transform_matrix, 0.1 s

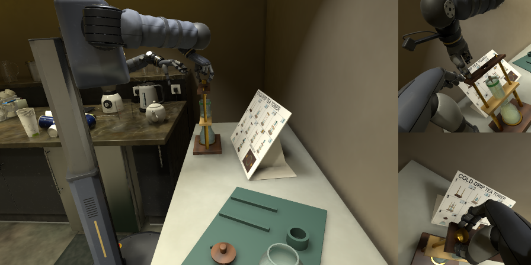R 510 116 1183, 0 0 -100, 76 -65 0, 28, tips 14 25 124, 24 67 125, 6 68 125, -10 42 56, -22 42 51. L 405 256 1191, 20 -52 -83, -53 65 -54, 96, tips 15 12 123, 21 -106 124, 4 -106 125, -13 -107 122, -28 -104 102. Camera 27 -992 1383, 34 86 -37, 92 -39 -7
right matrix: 0.646 0.763 0.001 0.510 0.763 -0.646 0.000 0.116 0.001 0.001 -1.000 1.183; gripper: 0.028; thumb: 0.014 0.025 0.124; index: 0.024 0.067 0.125; middle: 0.006 0.068 0.125; ring: -0.010 0.042 0.056; little: -0.022 0.042 0.051
left matrix: -0.821 -0.534 0.203 0.405 -0.551 0.650 -0.523 0.256 0.147 -0.542 -0.828 1.191; gripper: 0.096; thumb: 0.015 0.012 0.123; index: 0.021 -0.106 0.124; middle: 0.004 -0.106 0.125; ring: -0.013 -0.107 0.122; little: -0.028 -0.104 0.102

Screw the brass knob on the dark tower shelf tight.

right matrix: 0.489 0.872 0.001 0.511 0.872 -0.489 0.000 0.115 0.000 0.001 -1.000 1.183; gripper: 0.030; thumb: 0.014 0.024 0.124; index: 0.024 0.069 0.125; middle: 0.006 0.069 0.125; ring: -0.010 0.041 0.062; little: -0.022 0.041 0.054
left matrix: -0.821 -0.534 0.203 0.405 -0.551 0.650 -0.523 0.256 0.148 -0.541 -0.828 1.191
